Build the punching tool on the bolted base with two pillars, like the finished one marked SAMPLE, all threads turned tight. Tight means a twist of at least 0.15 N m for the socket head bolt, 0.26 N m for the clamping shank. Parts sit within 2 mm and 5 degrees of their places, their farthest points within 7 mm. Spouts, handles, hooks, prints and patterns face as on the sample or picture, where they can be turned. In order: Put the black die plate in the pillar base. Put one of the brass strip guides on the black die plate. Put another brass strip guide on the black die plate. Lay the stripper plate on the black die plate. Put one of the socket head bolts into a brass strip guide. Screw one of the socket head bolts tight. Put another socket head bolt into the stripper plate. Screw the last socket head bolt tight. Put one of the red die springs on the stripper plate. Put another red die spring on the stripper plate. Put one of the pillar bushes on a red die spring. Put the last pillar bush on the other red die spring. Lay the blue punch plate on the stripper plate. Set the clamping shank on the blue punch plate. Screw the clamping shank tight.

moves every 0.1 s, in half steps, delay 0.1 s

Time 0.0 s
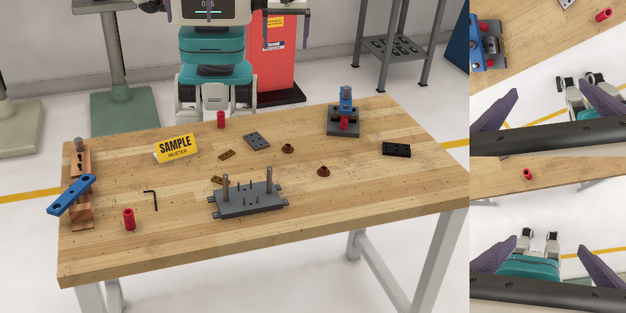C536 R458661677500600500400500505128e386606696 L543682665500600500400500505128e594615720

hold
B503500504
B512500515
B525501530
L502502496 B537501545
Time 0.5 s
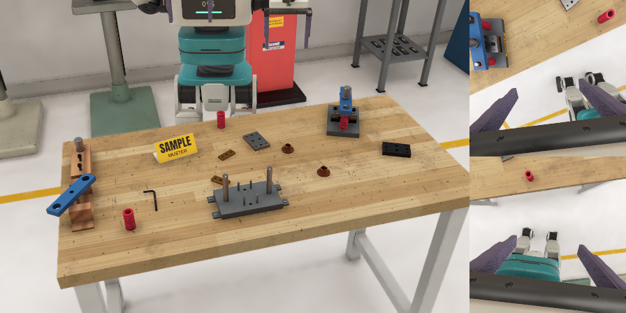C536 R460661674500600500400500502128e387606692 L545681664500600499400500502128e594615720

R503502493 B546502556
B552503565
B557504570
L503502501 B558504572
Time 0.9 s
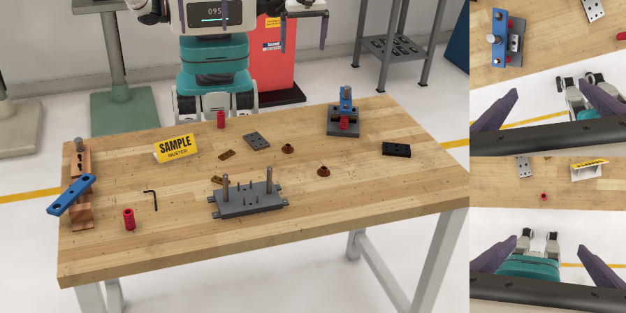C536 R475661651500600500401500484128e398606660 L560682657500600500401500484128e598615721

B557504570
R501500502 B553503565
B546503558
B537502547
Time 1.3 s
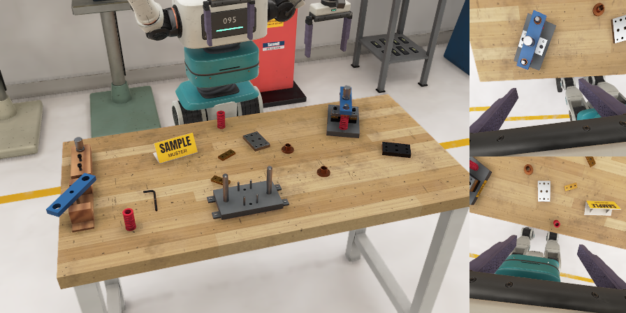C536 R495661631500600500406500466128e421606621 L578682653500600500406500466128e604615724

L498498501 B527501533
B515500518
B507500502
R495498503 L497498502 B511500483
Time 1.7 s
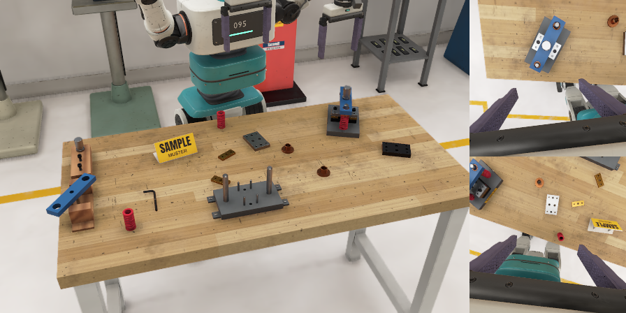C536 R508661621500600500410500456128e436606603 L588682651500600500410500456128e606615725

B525499464
L502502492 B537498450
R501504487 L502504489 B543498444
B540498447
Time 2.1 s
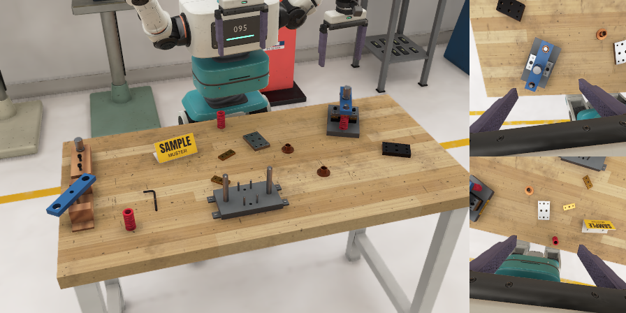C536 R503661609500600500406500467128e431606600 L587682629500600500406500467128e612615705

R498498504 B530499460
B516500478
R502498506
L502498506
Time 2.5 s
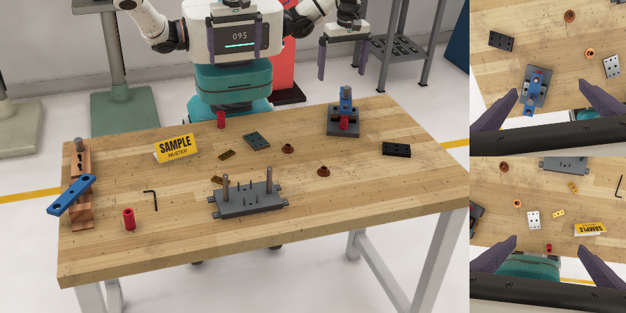C536 R498661596500600500403500477128e424606595 L584682608500600500403500477128e617614676

hold
hold
hold
hold
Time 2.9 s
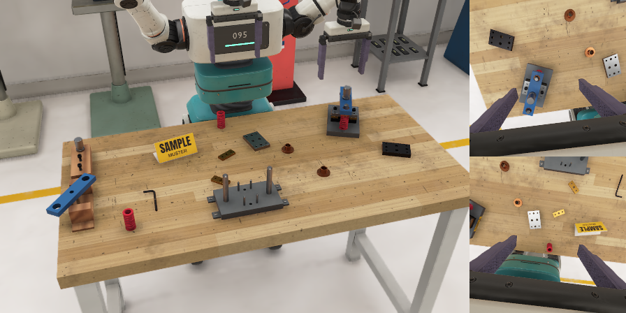C536 R499661598500600500403500477128e425606595 L584682610500600500403500477128e617615677

hold
hold
L512500500499494498500
L535498503496482493500
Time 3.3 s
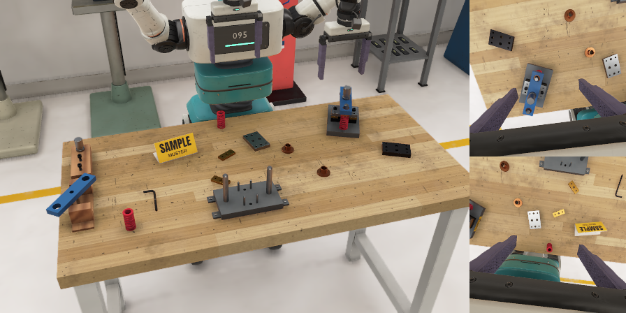C536 R499661598500600500403500477128e425606595 L584682610500600500403500476128e617615677

L565496508492468488500
L590496513490454485500
L609498517487442484500
L619502525486434483500e526556550
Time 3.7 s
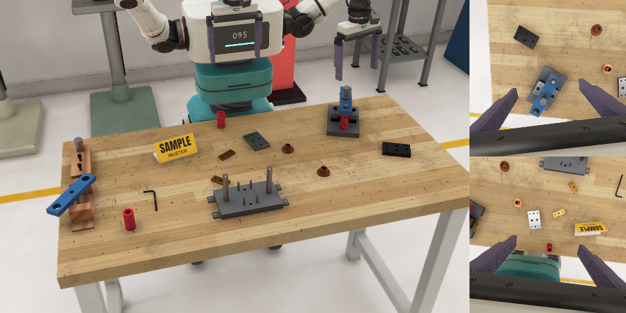C536 R499661598500600500403500477128e425606595 L600681612509599495414506450128e619618684

L618508531485430481500e527564545
L608512530484432482500e522564538
L594516527485436484500e519560528
L576518522487444487500e516554518
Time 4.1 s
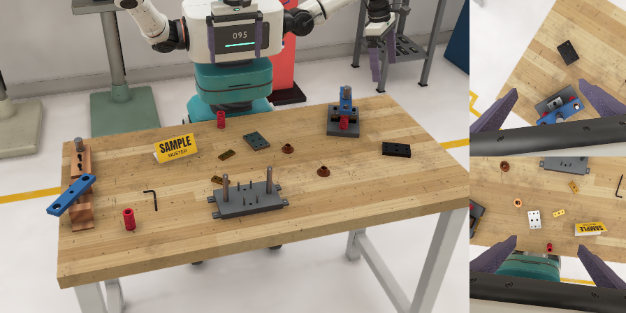C536 R499661598500600500403500477128e425606595 L624683618524597491449505414128e625632694

L559516517488454489500e513546508
L540510510492466491500e509532503
L522506505496482493500
hold
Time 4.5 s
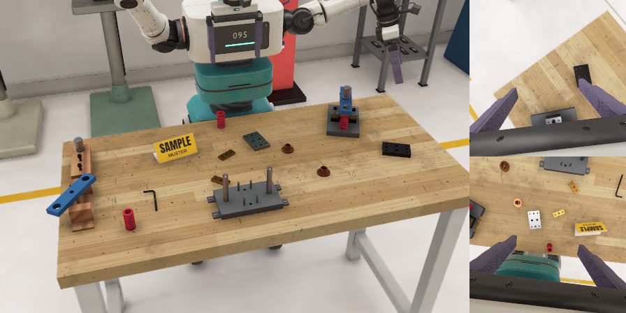C536 R499661598500600500403500477128e425606595 L635686620533594493478500402128e628642696

hold
L501500502500500500500
hold
L500500500
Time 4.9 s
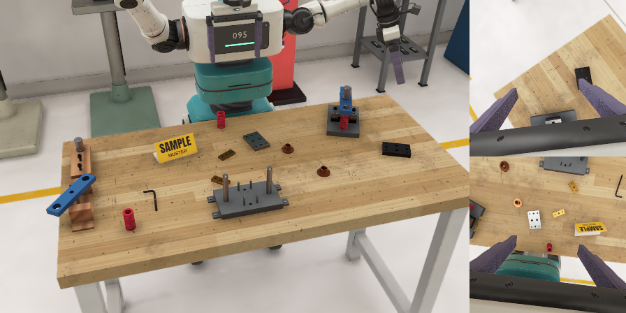C536 R499661598500600500403500477128e425606595 L635686621533594493479500402128e628643696

L499502498
L498506494500500500460e494482499
L499518484500500500460e491468494
L499532469500500500460e492462484
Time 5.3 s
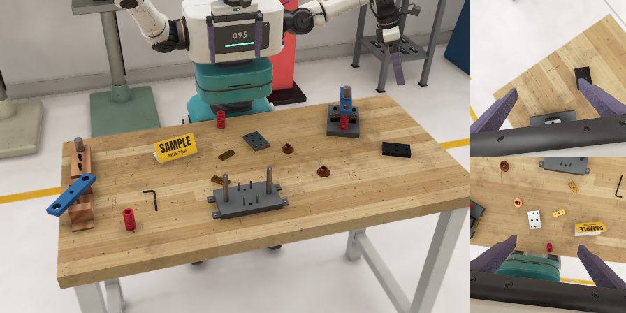C536 R499661598500600500403500477128e425606595 L635687620534594493479500402128e628642696

L497552452500500500460e499468465
L497568437500500500473e502470444
L497576430e500468431
L497580426
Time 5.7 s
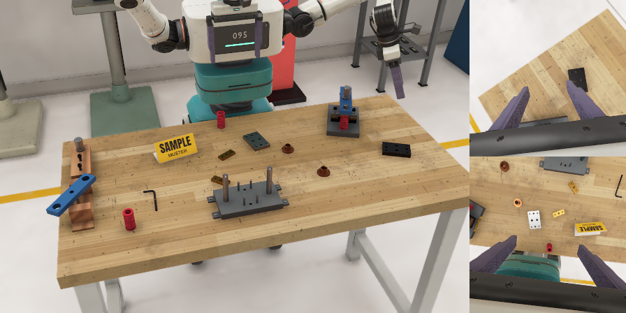C536 R499661598500600500403500477128e425606595 L635700609534594494480501402077e627634688

L496582424
L497584426
L497582433
L498576442
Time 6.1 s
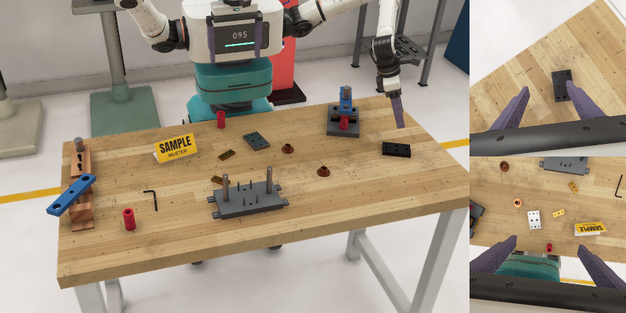C536 R499661598500600500403500477128e425606595 L634718593534594495480502402077e625628668

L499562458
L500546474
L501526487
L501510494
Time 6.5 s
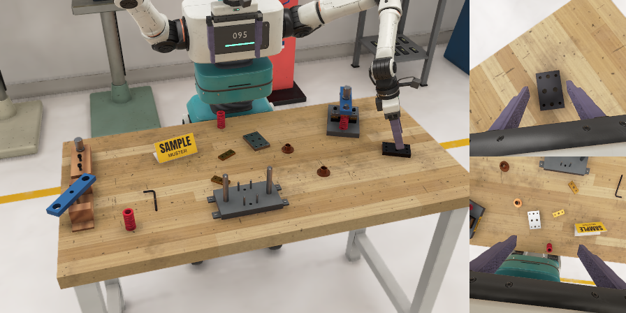C536 R499661598500600500403500477128e425606595 L634730585534594494479501402077e623629654

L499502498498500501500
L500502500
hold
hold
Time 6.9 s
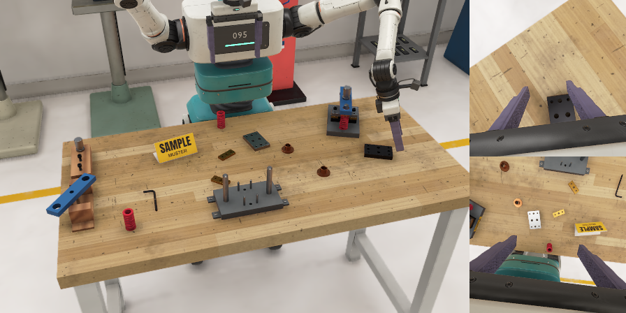C536 R499661598500600500403500477128e425606595 L634731585533594493479500402077e623630653

hold
L501498502
L505494504499498498500
L510492508
L515488512499496498500
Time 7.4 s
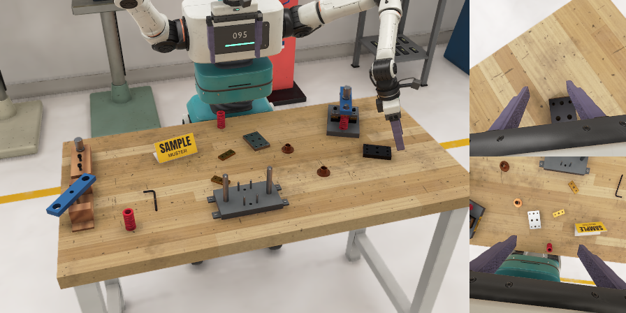C536 R499661598500600500403500477128e425606595 L634730585534594493480500402077e623630654

L521484515501494497500
L525480520501492497500
L528476525499492496500e503494527
L531474530499490496500e502490532
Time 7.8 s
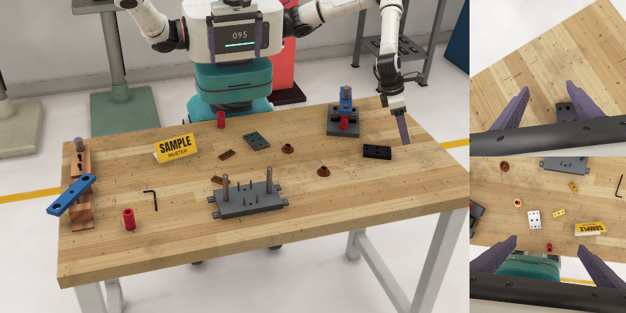C536 R499661598500600500403500477128e425606595 L639726589536593494485500401077e624629658

L532474534498488497500e501490535
L531474537498488497500
L531474540501488497500
L529474545502486499500
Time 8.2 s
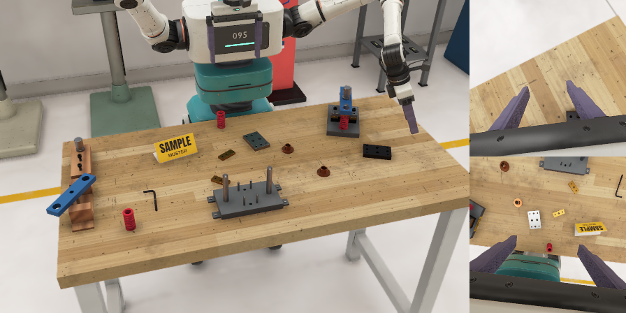C536 R499661598500600500403500477128e425606595 L646721597539592496493499400077e625628667

L528476546499486498500e503500546
L523480547497486499500e502502547
L517484548499486503500
L513488549499486503500
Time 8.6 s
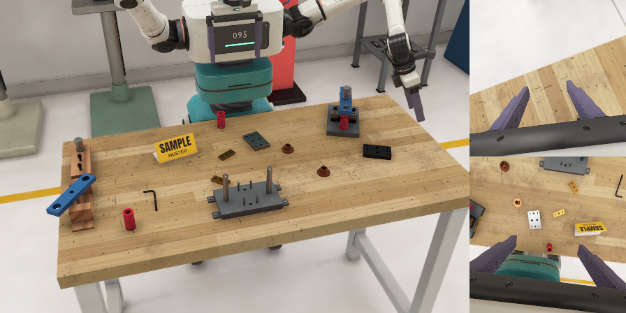C536 R499661598500600500403500477128e425606595 L651716607539592499503497400077e626629677

L507494548501486504500e505520544
L501498545499488506500e505526540
L496502538500490507500e505530540
L489504534500492507500e506534534
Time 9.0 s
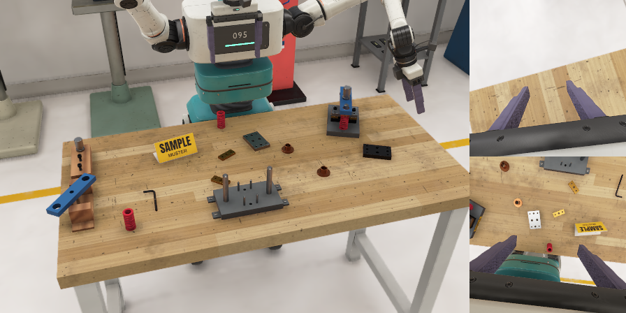C536 R499661598500600500403500477128e425606595 L652715617535594501513496401077e627633688

L481508526499494510500e506538532
L477510520499496510500e507542526
L471510514499498510500e508546519
L469510508499500510500e508546512
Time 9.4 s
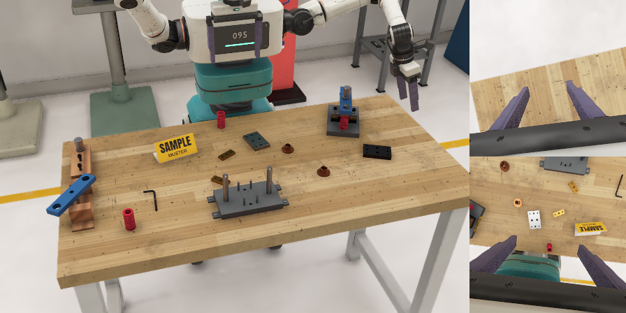C536 R499661598500600500403500477128e425606595 L648716622528596501517497401077e628641695

L465508501501502509500e509546506
L463506495500504507500e509546499
L462504489500506507500e508542495
L461502485500510507500e508538487
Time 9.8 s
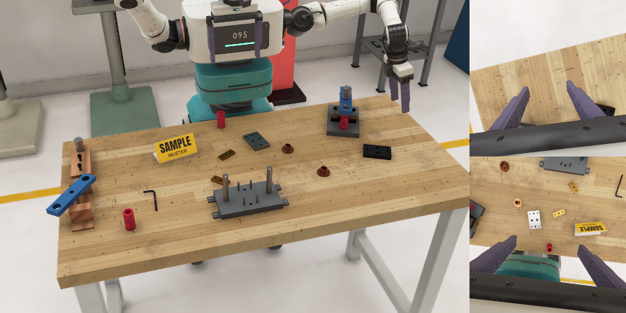C536 R499661598500600500403500477128e425606595 L640718622522598500515497401077e630651697

L461498485501510504500e510536482
L464492481499512503500e509530477
L464490478499512503500e506524477
L467488479500512500500
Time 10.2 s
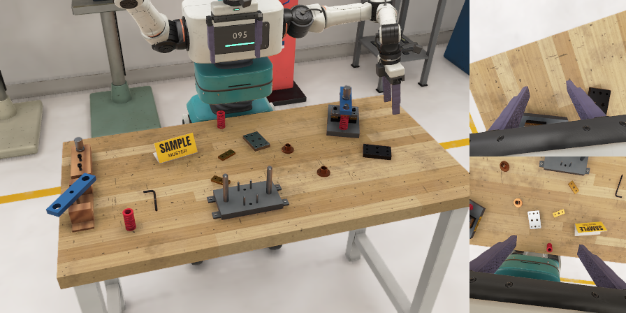C536 R499661598500600500403500477128e425606595 L632717618519598498506497400077e631658693

L470484479501514497500
L472480480501514497500e505512471
Re499498498 L476478482499512496500e505504471
L479478483500512493500e505502471
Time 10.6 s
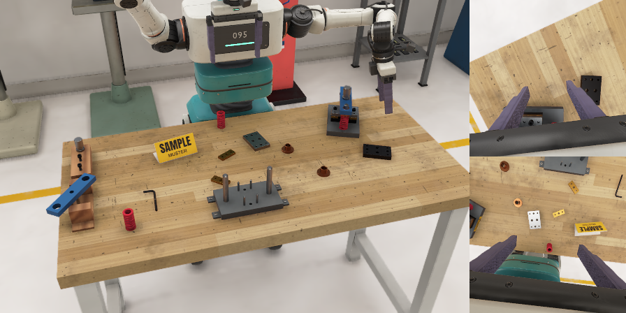C536 R499661598500600500403500477128e425606595 L626713613520598497496497400077e632662687

Re500502500 L482474483500512493500e503498472
L484476487500512493500e502496475
Re500502500 L488476489500510493500e502494477
L489478490500508493500e500494478
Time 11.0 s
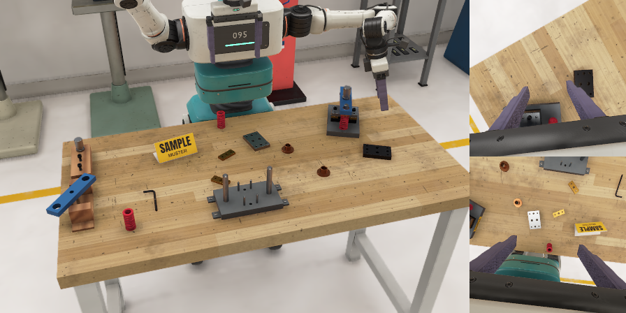C536 R499661598500600500403500477128e425606595 L622709610525597495488498401077e633662681

L492478491500508493500e499492479
Re499500498 L493482493500506493500e500490481
L494484494500504493500e497490485
L497484495501504494500e500492488
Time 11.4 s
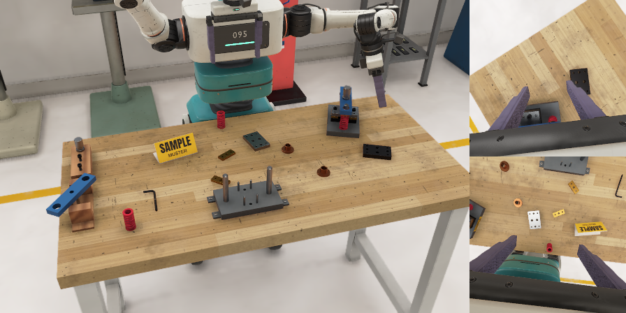C536 R499661598500600500403500477128e425606595 L620704608530595494482499402077e633660677

L498486497499504496500
L498492497501502497500
L499496498501502497500
hold
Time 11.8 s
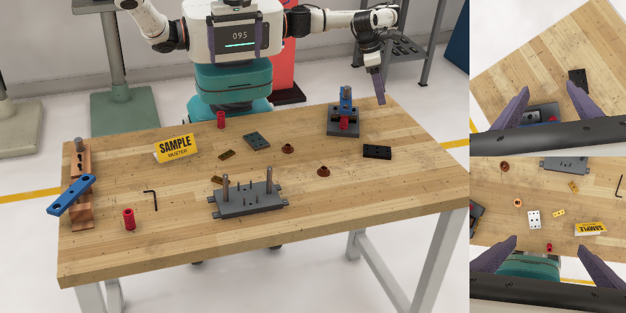C536 R499661598500600500403500477128e425607595 L620701608533594493480500402077e633659675

hold
hold
L498502497
L499508491
L498524475
